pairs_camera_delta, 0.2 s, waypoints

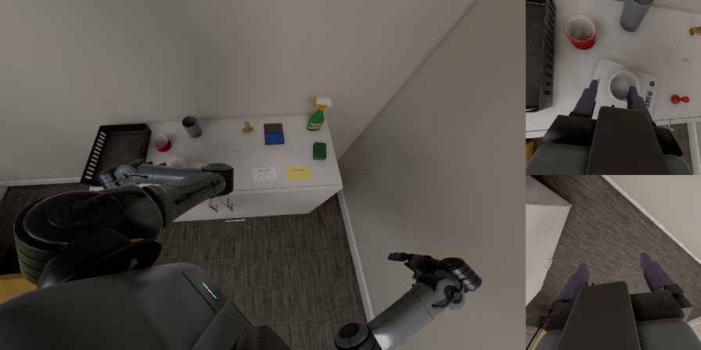R 563 365 699, 0 38 92, 75 61 -25, 94. L -475 -43 787, 12 -29 95, 99 9 -10, 54. Camera 857, 0 -38 -92

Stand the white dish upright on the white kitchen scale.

R: position x=+0 y=+0 z=+0 rotation rx=+0.1 ry=+0.1 rz=+0.1 | L: position x=-2 y=+4 z=-22 rotation rx=+0.2 ry=+0.0 rz=+0.0 grip=+33
